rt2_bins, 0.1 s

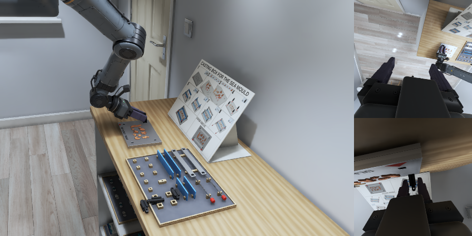R 407 41 44, 87 -5 -49, 6 100 0, 26. L 440 374 555, 0 0 -100, 0 -100 0, 94. Base. Camera -6 -1152 665, 39 81 -44, 91 -40 8

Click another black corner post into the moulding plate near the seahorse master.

0 128 128 136 128 128 128 186 128 128 128 128 128 128 0 128 128 128
